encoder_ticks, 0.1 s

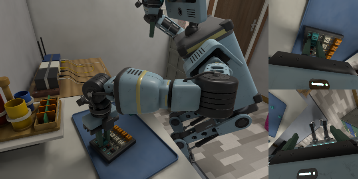R joints 154 2 -65 87 120 -115 98, 364 37 325, 0 0 -100, 0 -100 0, 110. L joints -19 105 50 89 98 -85 -25, 493 541 38, -1 1 -100, -59 -81 0, 18. Torso joints 267. Base. Camera 340 932 467, 11 -87 -48, -99 -14 2
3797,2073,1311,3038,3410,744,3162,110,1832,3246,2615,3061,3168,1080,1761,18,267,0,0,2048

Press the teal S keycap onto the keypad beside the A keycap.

3797,2073,1311,3038,3410,744,3162,110,1832,3246,2614,3063,3168,1082,1763,34,268,0,0,2048
